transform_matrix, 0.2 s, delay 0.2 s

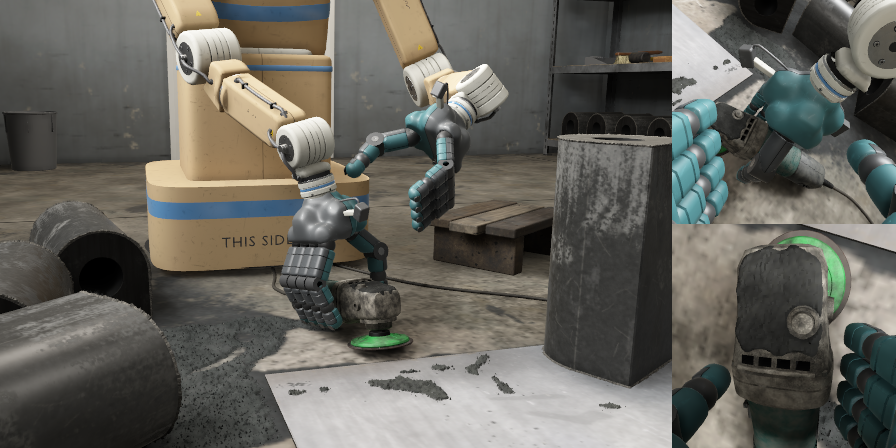R 642 59 61, 11 25 -96, 32 -92 -21, 100, tips 0 -63 180, 43 63 184, 14 63 184, -14 63 184, -43 63 184. L 606 140 242, 27 -76 -59, -74 -56 37, 115, tips 0 72 180, 43 -69 183, 14 -69 183, -14 -69 183, -43 -69 183. Camera 1699 -267 408, -94 27 -20, 27 96 1
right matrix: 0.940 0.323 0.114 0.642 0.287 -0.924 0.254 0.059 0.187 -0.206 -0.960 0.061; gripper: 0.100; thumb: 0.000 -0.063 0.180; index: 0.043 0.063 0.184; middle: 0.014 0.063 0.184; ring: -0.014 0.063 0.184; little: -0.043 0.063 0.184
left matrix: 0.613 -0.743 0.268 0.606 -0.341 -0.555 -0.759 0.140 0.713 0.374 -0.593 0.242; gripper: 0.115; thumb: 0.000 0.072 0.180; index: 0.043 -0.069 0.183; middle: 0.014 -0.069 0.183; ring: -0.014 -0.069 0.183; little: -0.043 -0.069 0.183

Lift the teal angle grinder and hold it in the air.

right matrix: 0.939 0.320 0.123 0.642 0.283 -0.926 0.249 0.062 0.193 -0.200 -0.961 0.049; gripper: 0.079; thumb: 0.000 -0.046 0.179; index: 0.043 0.054 0.184; middle: 0.014 0.054 0.184; ring: -0.014 0.054 0.184; little: -0.043 0.054 0.184
left matrix: 0.613 -0.743 0.268 0.606 -0.340 -0.555 -0.759 0.141 0.713 0.374 -0.593 0.242; gripper: 0.116; middle: 0.014 -0.069 0.184
